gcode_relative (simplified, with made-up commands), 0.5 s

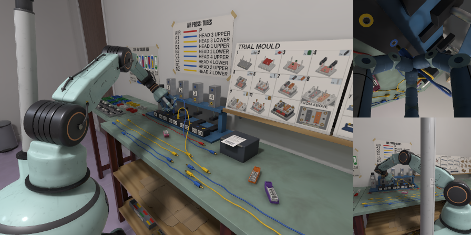R 581 258 96, 35 -60 -72, 30 -65 70, 1, tips 0 -6 130, 9 3 133, -8 4 133. Base. Camera -111 -610 438, 60 73 -34, 77 -64 -2

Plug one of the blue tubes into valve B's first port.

G91 G1 X-0.7 Y-1.1 Z-10.5 A-0.4 B0.3 C0.0 S0.0
